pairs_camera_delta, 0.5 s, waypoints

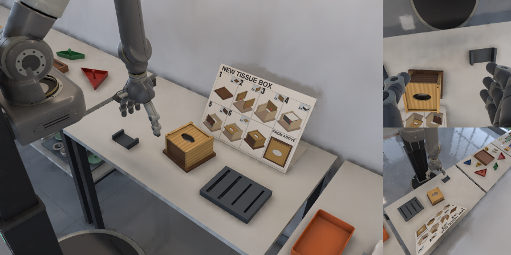R -175 -30 1292, 0 76 65, -65 -49 58, 142, tips 0 -84 176, 30 81 178, 0 81 178, -30 81 178. Base. Camera 974, 0 -79 -62

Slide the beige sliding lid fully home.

position x=-5 y=-7 z=-11 rotation rx=-0.3 ry=-0.3 rz=+0.3 grip=-1 thumb thumb_x=+0 thumb_y=+0 thumb_z=+0 index index_x=+0 index_y=+0 index_z=+0 middle middle_x=+0 middle_y=+0 middle_z=+0 ring ring_x=+0 ring_y=+0 ring_z=+0 | base forward=+0 left=+0 turn_left=+0.0
